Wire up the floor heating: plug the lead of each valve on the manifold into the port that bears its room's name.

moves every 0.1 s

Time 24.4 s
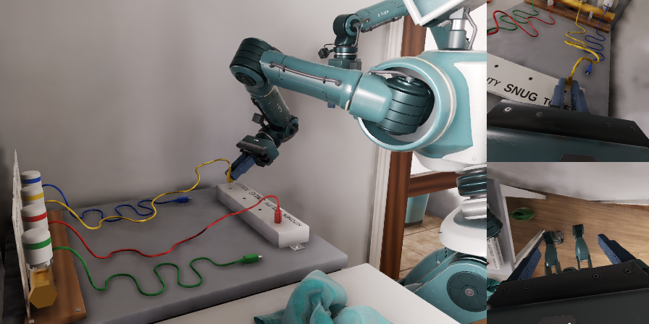C516 R571547567501600500566500575110e637472595 L489586520432553450441500581013e504512490

L500511500
L500509500
L499509499501500500500
L498511499502500498500
L498513499
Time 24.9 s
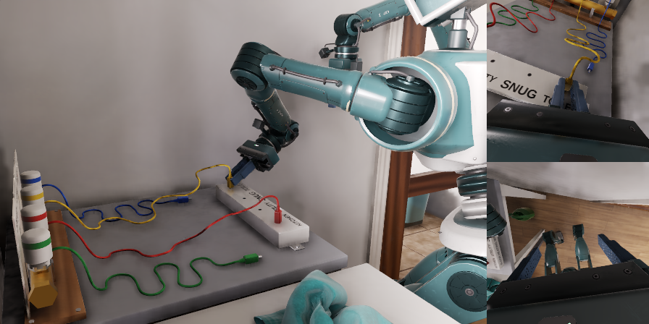C516 R571547567500600500566500575110e637472595 L490589520432553450441500580013e504514491

L498514499502500497500
L498512499
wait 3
L497513498502501496500
L497515498
hold
hold
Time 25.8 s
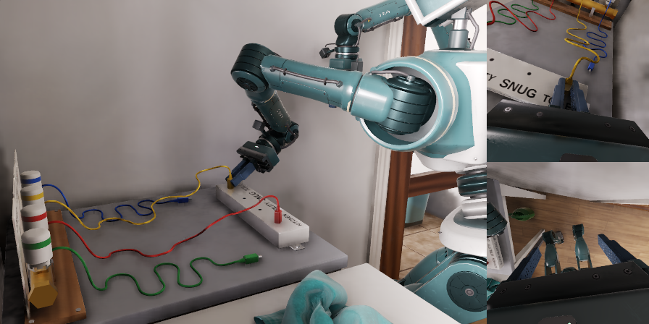C516 R571547567500600500566500575110e637472595 L490590520432553450441499580013e504515491

L498507499501500497500
L499501500500500499500
L500499500
hold
hold
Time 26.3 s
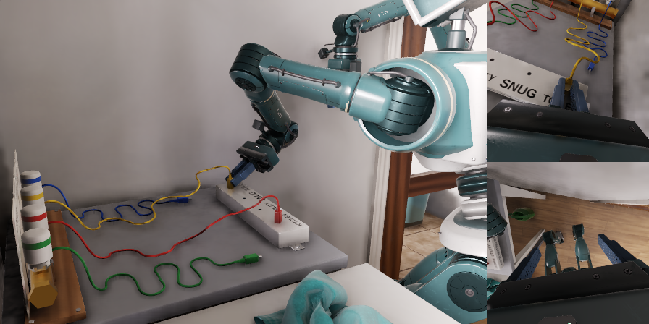C516 R571547567501600500566500575110e637472595 L490590520432554450441500580013e504515491

hold
L500499501499500500515
L500498501
L504488503501500499500
L508478504502501497500
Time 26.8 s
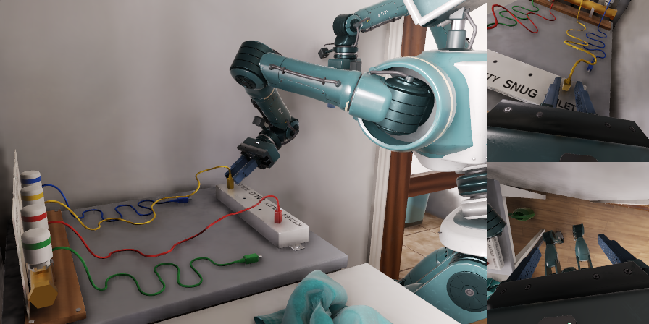C516 R571547567501600500566500575110e637472595 L491586521433555450441500580028e504513491

L511473499505501491500
L512474491508501486500
L510481480510501484500
L509490471510502484500
L508496465510502484500
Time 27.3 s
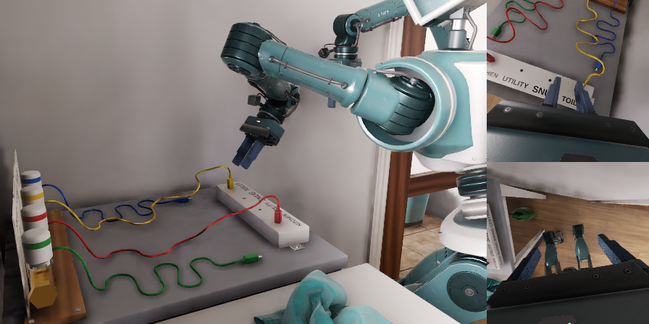C516 R571547567500600500566500575110e637472595 L496576511449577463444502583028e501505470

L508498461510501484500
L507499460510501484500
L507499460510502483500
L507499460510502483500
L507499460510501484500
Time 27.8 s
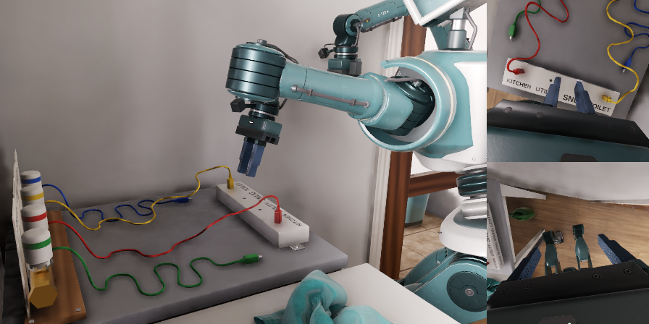C516 R571547567500600500566500575110e637472595 L499575491472594479447503585028e504513429

L507499460510501484500
L506498460510501484500
L506498459510501484500
L505499459509502484500
L505500460509502484500
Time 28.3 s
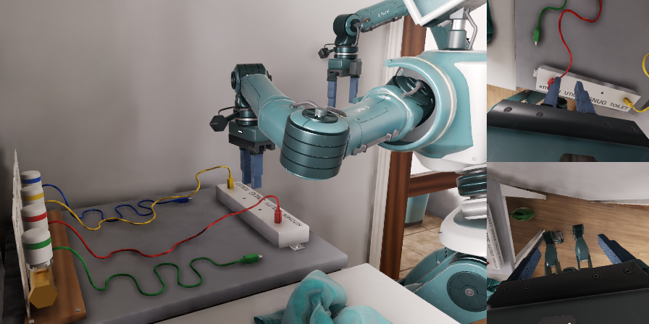C516 R571547567500600500566500575110e637472595 L502574467505600500451503587028e523534399

L505502462510502483500
L505507465510502483500e532520483
L504512468509502484500e527507486
L503518472509501484500e521497489
L502523476509501485500e513492493
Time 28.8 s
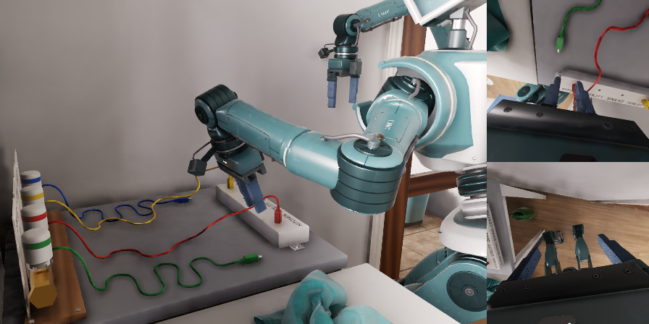C516 R571547567500600500566500575110e637472595 L505580449536592517454501589028e540543390

L501524482508501487500e507489495
L501521488506501490500e501489498
L500513494504501494500
L500505498
L500501500
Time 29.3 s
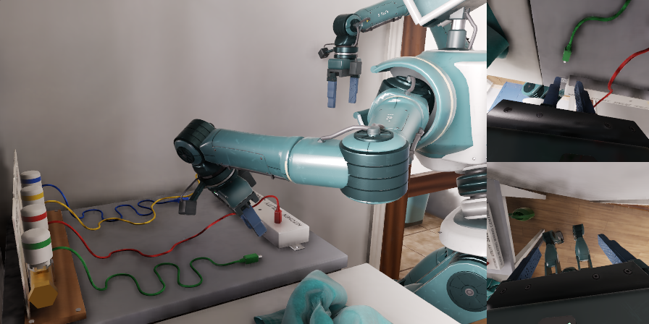C516 R571547567500600500566500575110e637472595 L505588444547585524456499590028e541539389

hold
hold
L495510493500502500500
L491520487500503500500
L491525488500503500500
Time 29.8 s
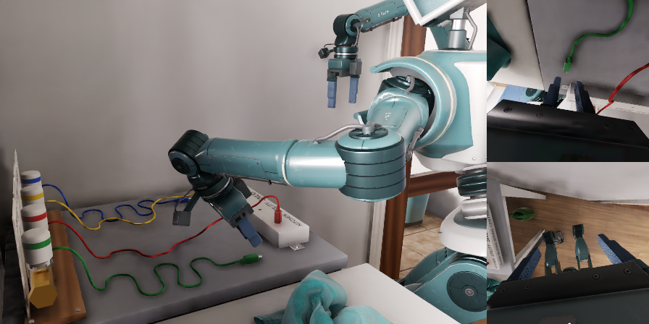C516 R571547567501600500566500575110e637472595 L503592441548585523458499591028e540539389

L494525492
L497522497500501500500
L499518499
L500510500
hold
